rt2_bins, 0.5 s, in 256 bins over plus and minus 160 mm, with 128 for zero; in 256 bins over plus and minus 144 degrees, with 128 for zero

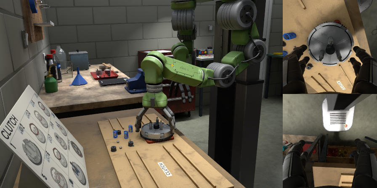R 149 -121 56, 0 0 -100, 0 100 0, 126, tips 18 -74 147, 18 74 147, -18 74 147, -18 -74 147. L 449 197 54, 0 0 -100, -81 58 0, 123, tips 18 70 146, 18 -69 146, -18 -67 147, -18 67 147. Base. Camera 819 993 430, -36 -90 -26, -92 38 -4

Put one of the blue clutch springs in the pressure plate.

0 128 128 128 128 128 128 0 128 128 128 128 128 128 128 128 128 128 128 128 129 128 147 128 128 126 53 128 118 129 128 139 128 128 139 128 128 116 128 128 128 128
